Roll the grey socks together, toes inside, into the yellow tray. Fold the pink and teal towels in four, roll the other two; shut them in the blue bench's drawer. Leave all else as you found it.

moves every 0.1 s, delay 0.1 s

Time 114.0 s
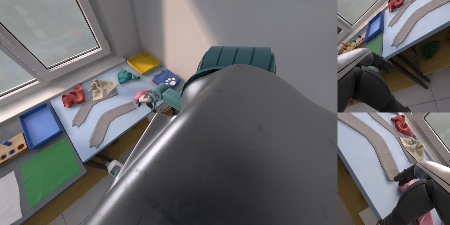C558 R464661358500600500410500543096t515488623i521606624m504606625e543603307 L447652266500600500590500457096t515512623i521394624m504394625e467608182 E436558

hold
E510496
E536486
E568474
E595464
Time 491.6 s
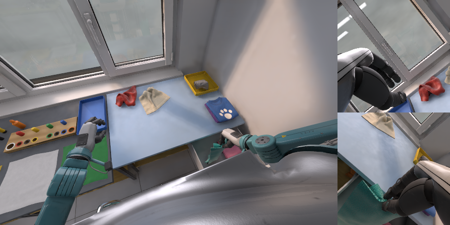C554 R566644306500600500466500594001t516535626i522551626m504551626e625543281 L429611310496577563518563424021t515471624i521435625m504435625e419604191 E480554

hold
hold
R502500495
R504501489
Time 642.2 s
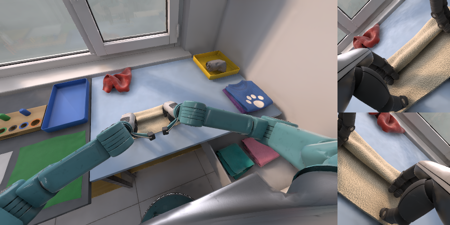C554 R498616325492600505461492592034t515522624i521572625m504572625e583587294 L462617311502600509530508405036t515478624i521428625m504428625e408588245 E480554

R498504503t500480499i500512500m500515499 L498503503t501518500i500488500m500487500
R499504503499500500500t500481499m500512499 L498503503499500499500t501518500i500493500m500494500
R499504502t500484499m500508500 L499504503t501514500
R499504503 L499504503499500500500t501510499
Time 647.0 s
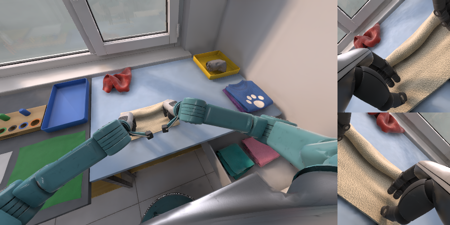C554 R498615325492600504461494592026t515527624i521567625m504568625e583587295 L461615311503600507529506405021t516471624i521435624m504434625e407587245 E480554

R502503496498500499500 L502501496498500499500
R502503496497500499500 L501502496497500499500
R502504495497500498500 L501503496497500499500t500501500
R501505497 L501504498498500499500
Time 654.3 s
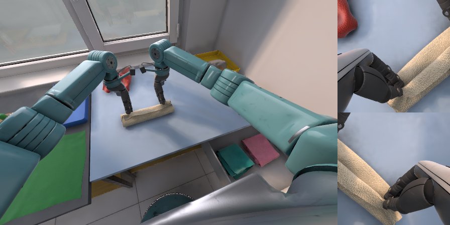C554 R491610346522572434471569566000t516539625i521552626m504551625e545561317 L453610332525572435522431431000t513459624i522448626m505452624e426556276 E480554

R499499502 L500499502
R498498504 L499499505
R497498507 L498498508
R497499509 L497499509e511487506
R497500510501500500500 L496500510501501500500e513486506
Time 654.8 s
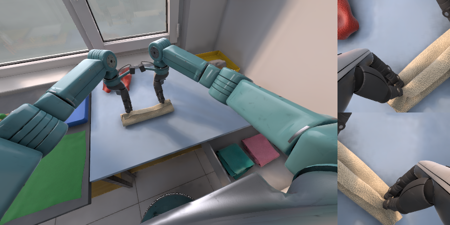C554 R490609347522572434471569566000t516539625i521552626m504551625e543560317 L453609334526572435522430432000t513459624i522448626m504452624e429554277 E480554

R497501510 L496501510
R498501508501500500500 L498501508501500500500
R497501506 L498501506
R498501503501500500500 L498501503501500501500
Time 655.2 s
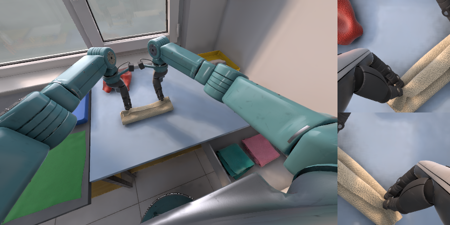C554 R489609351522572434471569566000t516539625i521552626m504551625e538557317 L451609337525572435521431431000t513459624i522448626m505452624e436548280 E480554

hold
hold
hold
hold
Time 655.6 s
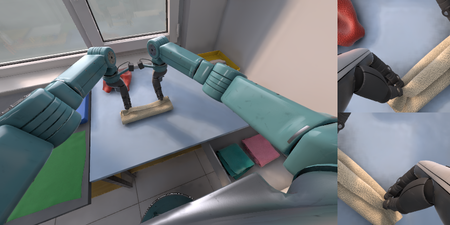C554 R488609352522573435471568567000t516539625i521552626m504551625e537557317 L451609338525573436522432430000t513459624i522448626m505452624e438547280 E480554

R501496498502500501500 L501495499503500500500
R502491496505500502500 L502490497505500501500e455507492
R503485494507500503500 L501486493507500502500e453502490
R504479491510500504500 L504480489510500503500e455498487
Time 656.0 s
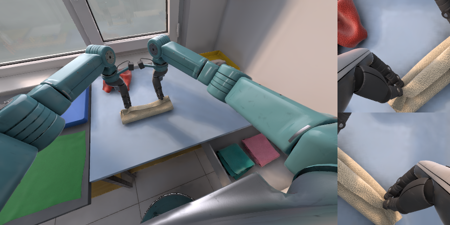C554 R489607351521576439470564570000t516539625i521552626m504551625e542558317 L451607337523577440522436427000t513459624i522448626m505452624e429549278 E480554

R505474488512500506500 L505473487513500503500
R505469484513500506500 L506468484514500504500
R507466482513500506500 L507466482514500504500
R507465480513500506500 L507465480513500504500
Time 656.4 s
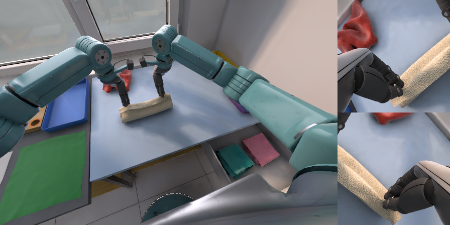C554 R491596346514588454466548581000t516539625i521552626m504551625e555561318 L453596332519588456526453416000t513459624i522448626m505452624e411548273 E480554

R507464479512500505500e525489503 L508465479513500504500
R508465479511500505500e525479505 L508465479512500504500
R508466479511499505500e524474505 L508466478511500503500
R508467477510499505500e520475503 L509467477511500503500
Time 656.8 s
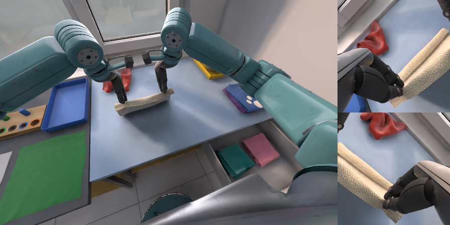C554 R494581338506596472463528588000t516539625i521552626m504551625e566556319 L456581324513596474529471409000t513459624i522448626m505452624e402543268 E480554

R509469475509500504500e518474502 L509469475510501503500
R510470474509500504500e517470501 L509470474509501503500
R510471474509500504500e516467501 L510472473509500503500e496477497
R510475471508500503500e514470500 L511475471509500503500e496467497
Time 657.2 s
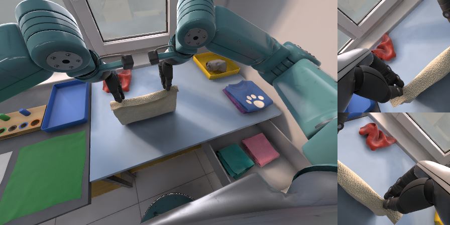C554 R497568328500599487461512591000t516539625i521553626m504551625e575545320 L460568314509599490529488405000t513459624i522448626m505452624e398537266 E480554

R511481469507500503500e511474498 L512481469508500503500e498463497
R510487473506500502500e509477498 L510487473506500502500e500468496
R508493480504500502500e507481498 L508493480503500501500e502475496
R504497489e504489499 L504497489501500500500e502486497
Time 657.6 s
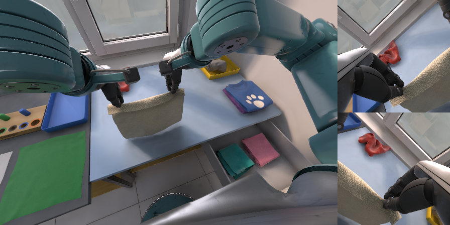C554 R502561317496600497461501592000t516539625i521553626m504551625e580534320 L464561303505600501530500404000t513459624i522448626m505452624e397524265 E480554

hold
hold
hold
hold
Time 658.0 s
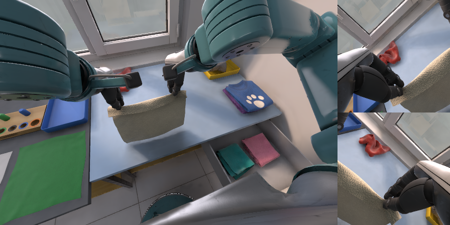C554 R502561315495600498461500592000t516539625i521553626m504551625e581531319 L465561301505600502530500404000t513459624i522448626m505452624e397520264 E480554

hold
hold
hold
hold
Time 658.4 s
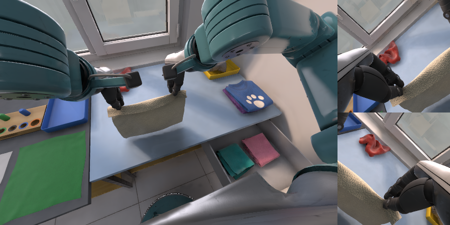C554 R502561315495600498461500592000t516539625i521553626m504551625e581531319 L465561301505600502530500404000t513459624i522448626m505452624e397520264 E480554

hold
hold
hold
hold
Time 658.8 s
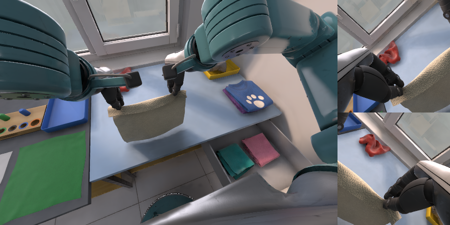C554 R502561315495600498461500592000t516539625i521553626m504551625e581531319 L465561301505600502530500404000t513459624i522448626m505452624e397520264 E480554

hold
hold
hold
hold
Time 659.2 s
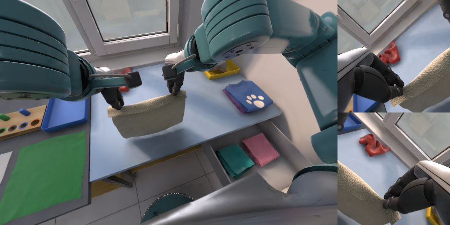C554 R502561315495600498461500592000t516539625i521553626m504551625e581531319 L465561301505600502530500404000t513459624i522448626m505452624e397520264 E480554

hold
hold
hold
hold
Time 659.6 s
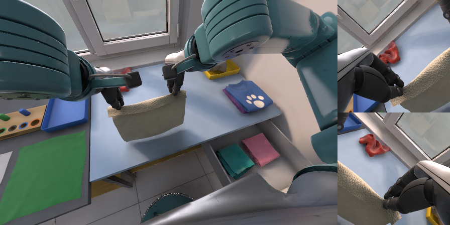C554 R502561315495600498461500592000t516539625i521553626m504551625e581531319 L465561301505600502530500404000t513459624i522448626m505452624e397520264 E480554

hold
R498503504 L498503504
R497507509 L497508508
R495513513 L495513513
